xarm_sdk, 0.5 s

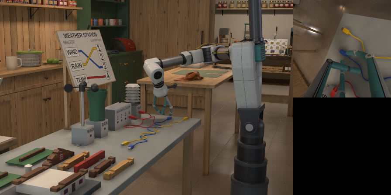R 535 -356 808, -4 -55 -83, 6 83 -55, 52, tips 0 53 154, 19 11 200, -19 11 199. Base. Camera -298 1773 1305, 41 -90 -18, -91 -41 1
arm.set_servo_cartesian([534.6, -355.9, 808.0, -146.5, 0.1, 175.7])
arm.set_gripper_position(255)
arm.move_thumb(0.0, 53.1, 154.4)
arm.move_index(19.1, 11.2, 199.8)
arm.move_middle(-19.4, 11.3, 199.3)
base.move(0.0, 0.0, 0.0)

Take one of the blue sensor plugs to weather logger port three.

arm.set_servo_cartesian([533.8, -374.4, 789.9, -146.6, 0.1, 175.2])
arm.set_gripper_position(257)
arm.move_index(19.4, 11.5, 199.6)
arm.move_middle(-19.2, 12.0, 199.4)
base.move(0.0, 0.1, 0.0)
